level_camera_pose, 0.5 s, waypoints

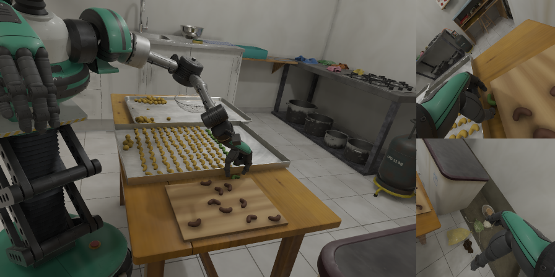R -231 153 372, 0 100 0, 77 0 -64, 96, tips 15 -12 123, 21 106 124, 4 106 125, -13 107 122, -28 104 102. L 154 464 782, 0 100 1, -90 0 -43, 29, tips 15 -16 124, 16 -77 126, 6 -44 74, -10 -40 66, -21 -39 59. Base. Camera 490, 5 41 91, 99 -13 0
R442538343500600500577500436096t500500500i500500500m500500500r500500500l500500500 L539616446500600501410500457029t500500500i500500500m500500500r500500500l500500500 B500500500

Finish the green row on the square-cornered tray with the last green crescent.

L539619445500600501410500457020t500494499i500507499m500500499r500499499 B500500499
